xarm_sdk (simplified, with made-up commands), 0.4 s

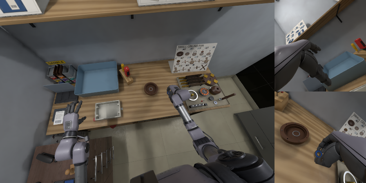R 451 -410 116, 2 5 -100, 97 -26 1, 24, tips 15 25 124, 22 64 126, 5 64 125, -12 42 56, -28 39 51. L 448 280 328, 70 -12 -71, -70 12 -71, 96, tips 15 12 123, 26 -105 124, 5 -106 125, -16 -106 122, -40 -102 103. Base. Head -18 66. Camera 216 -19 915, 39 -13 -91, -31 -95 0
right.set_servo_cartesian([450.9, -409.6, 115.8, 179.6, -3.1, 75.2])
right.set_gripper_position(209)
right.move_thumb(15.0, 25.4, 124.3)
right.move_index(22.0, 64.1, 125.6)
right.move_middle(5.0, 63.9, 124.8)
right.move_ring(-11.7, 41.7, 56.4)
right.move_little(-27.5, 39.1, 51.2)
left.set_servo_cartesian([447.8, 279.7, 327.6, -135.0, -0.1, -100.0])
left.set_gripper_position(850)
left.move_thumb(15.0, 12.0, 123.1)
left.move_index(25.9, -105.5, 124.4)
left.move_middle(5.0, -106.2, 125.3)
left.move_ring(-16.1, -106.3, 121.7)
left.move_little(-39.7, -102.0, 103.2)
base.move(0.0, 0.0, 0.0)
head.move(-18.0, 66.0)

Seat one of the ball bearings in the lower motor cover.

right.set_servo_cartesian([525.3, -345.2, 120.1, 179.7, -6.3, 61.2])
right.set_gripper_position(80)
right.move_thumb(17.3, 41.1, 120.4)
right.move_index(21.0, 54.5, 122.7)
right.move_middle(5.0, 60.0, 123.3)
right.move_ring(-11.6, 43.5, 55.6)
right.move_little(-27.4, 39.5, 50.8)
left.set_servo_cartesian([448.1, 280.1, 328.0, -135.0, -0.1, -100.0])
left.move_thumb(15.0, 11.9, 123.1)
left.move_index(25.9, -105.4, 124.4)
base.move(0.0, -0.1, 0.0)
head.move(-17.9, 66.0)
